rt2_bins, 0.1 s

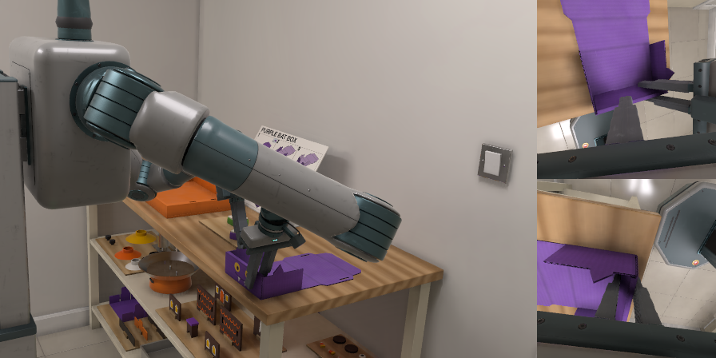R 457 -46 889, 1 34 -94, -100 -1 -1, 22. L 464 32 958, 0 -37 -93, 0 -93 37, 0. Base. Camera -224 -1116 1482, 53 81 -25, 84 -54 6

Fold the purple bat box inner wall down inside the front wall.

0 128 128 128 128 129 128 229 128 128 128 128 128 128 255 128 128 128
